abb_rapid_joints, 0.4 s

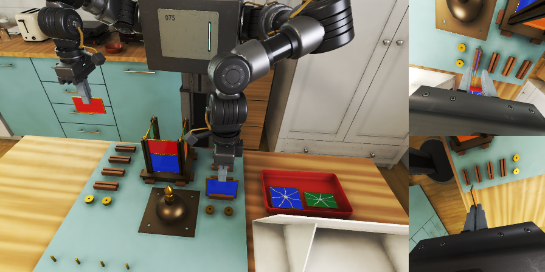R joints 129 32 -118 119 -69 26 79, 459 -232 247, 0 0 -100, 100 9 0, 2. L joints 107 22 -117 94 -68 14 77, 555 192 118, 0 0 -100, -100 -10 0, 22. Torso joints 781. Base. Camera 1005 224 610, -77 -14 -63, -19 98 1
T_ROB_R: MoveAbsJ [129.4,32.0,-118.3,119.5,-68.8,25.7,78.8], vmax, fine, tool0;
T_ROB_R: g_MoveTo 1.8;
T_ROB_L: MoveAbsJ [106.9,21.5,-117.1,94.1,-68.4,14.4,77.0], vmax, fine, tool0;
T_ROB_L: g_MoveTo 21.9;
Set_torso [780.6];
Set_base [0.0,0.0,0.0];

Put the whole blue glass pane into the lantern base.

T_ROB_R: MoveAbsJ [129.4,31.9,-118.2,119.5,-68.8,25.7,79.0], vmax, fine, tool0;
T_ROB_R: g_MoveTo 0.0;
T_ROB_L: MoveAbsJ [106.6,21.7,-117.1,94.4,-68.1,13.8,77.1], vmax, fine, tool0;
